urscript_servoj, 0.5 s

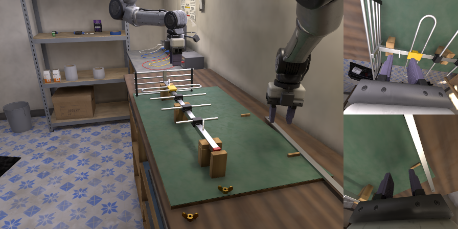R joints 15 63 -75 110 36 -55 -2, 241 -347 122, 0 0 -100, 88 -48 0, 38. L joints -34 31 -48 134 -8 -90 53, 52 138 198, 0 0 -100, -3 -100 0, 36. Torso joints 671. Base. Camera -277 -950 463, 25 87 -41, 96 -28 0
servoj([0.2661, 1.1057, -1.3095, 1.9123, 0.6234, -0.9569, -0.0297]) # right
rq_move(152) # right
servoj([-0.6002, 0.5401, -0.8453, 2.3435, -0.1397, -1.5684, 0.9270]) # left
rq_move(157) # left
set_torso([0.671])
set_base([0.000, 0.000, 0.0000])

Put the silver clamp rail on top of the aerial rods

servoj([0.4234, 1.0669, -1.3480, 1.7309, 0.8155, -0.9151, -0.5117]) # right
servoj([-0.6001, 0.5399, -0.8453, 2.3433, -0.1389, -1.5687, 0.9270]) # left
set_base([0.000, 0.000, 0.0001])
